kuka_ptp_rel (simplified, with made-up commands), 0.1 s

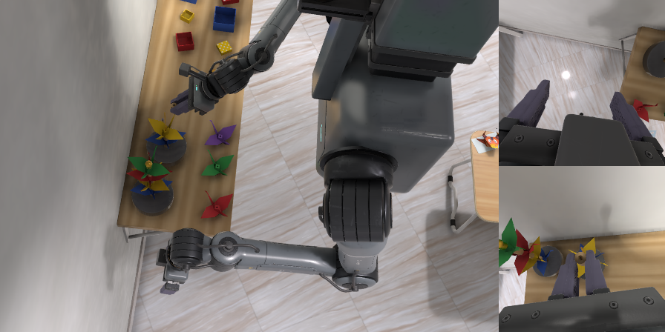R joints 7 50 -62 120 18 -59 -128, 403 -179 1063, 64 6 -77, 9 -100 0, 15. L joints -19 -1 1 116 1 -86 -2, 364 250 1029, 21 0 -98, 0 -100 0, 94. Torso joints 706. Base. Camera 284 612 2484, -5 -41 -91, -99 -8 10

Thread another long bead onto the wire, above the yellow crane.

R: PTP_REL {A1 0.63, A2 -1.05, A3 1.74, A4 -1.53, A5 -3.64, A6 0.14, A7 1.94}
R: GRIP(12.0)
L: PTP_REL {A1 0.12, A2 0.00, A3 0.00, A4 -0.05, A5 0.00, A6 -0.03, A7 0.00}
